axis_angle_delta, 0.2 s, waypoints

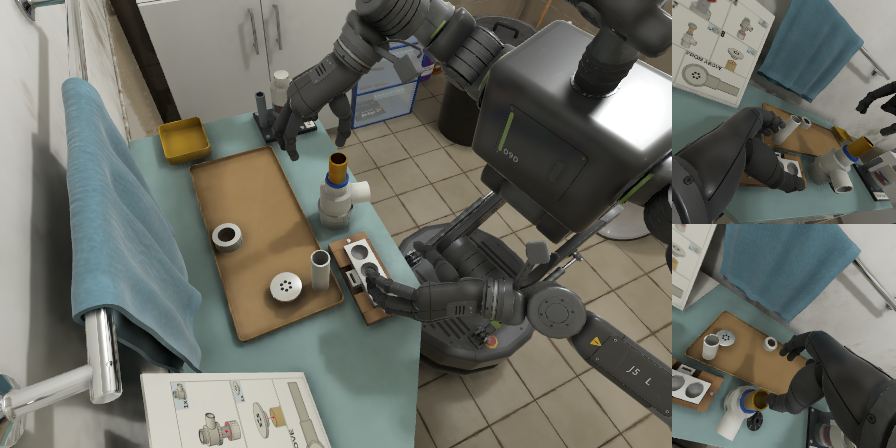R 479 -188 980, 1 1 -100, 96 -27 1, 63, tips 15 7 124, 24 86 126, 6 86 125, -10 41 64, -22 40 57. L 455 14 875, 0 -94 -34, -100 0 0, 85, tips 15 3 124, 21 -96 126, 4 -97 126, -13 -97 122, -28 -97 106. Base. Camera 714 182 1392, -35 -45 -82, -82 57 4

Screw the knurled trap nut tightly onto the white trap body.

right position: 4.9 -1.7 -2.9; rotation: 0.00 -0.01 1.00 23.8; gripper: 6.4; thumb: 0.0 -0.1 0.1; index: 0.0 0.0 0.0; middle: 0.0 0.0 0.0; ring: 0.0 0.0 0.0; little: 0.0 0.0 0.1
left position: 0.1 0.0 0.0; rotation: -0.62 0.39 -0.68 0.2; thumb: 0.0 0.1 0.0; index: 0.0 -0.1 0.0; middle: 0.0 0.0 0.0; ring: 0.0 0.0 0.0; little: 0.0 0.0 0.0
base: 0.1 0.0 0.0
